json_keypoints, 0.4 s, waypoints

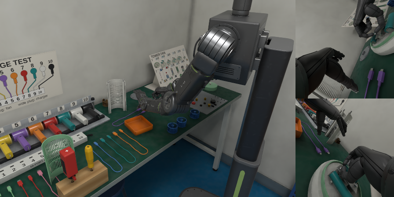R 506 -213 853, 37 15 -92, 89 23 40, 0, tips 14 29 90, 16 45 92, 6 36 59, -9 34 52, -18 33 47. L 565 -94 885, 65 -27 -71, -40 68 -62, 81, tips 13 10 103, 18 -89 104, 3 -90 105, -11 -90 102, -24 -88 86. Base. Camera -105 964 1582, 43 -76 -48, -86 -51 2
{"right": {"points": [461.2, -231.1, 963.4, 496.8, -215.6, 849.4, 514.5, -211.0, 857.3], "thumb": [14.4, 29.1, 90.4], "index": [15.7, 45.0, 91.9], "middle": [5.6, 36.4, 58.8], "ring": [-8.7, 34.5, 51.9], "little": [-17.9, 32.9, 47.4]}, "left": {"points": [487.7, -61.6, 971.1, 545.2, -59.5, 854.5, 585.5, -127.7, 916.5], "thumb": [12.6, 10.4, 103.3], "index": [17.7, -89.1, 104.2], "middle": [3.3, -89.6, 105.2], "ring": [-10.6, -90.1, 102.1], "little": [-23.7, -87.9, 85.7]}, "base": [0.0, 0.0, 0.000]}

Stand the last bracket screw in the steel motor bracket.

{"right": {"points": [460.8, -231.8, 961.5, 496.3, -216.3, 847.5, 514.1, -211.7, 855.4], "thumb": [14.6, 30.0, 89.9], "index": [15.5, 43.2, 90.9], "middle": [5.6, 36.4, 58.7], "ring": [-8.9, 34.6, 51.7], "little": [-17.4, 32.9, 47.8]}, "left": {"points": [487.7, -61.5, 971.0, 545.3, -59.5, 854.4, 585.5, -127.7, 916.5]}}
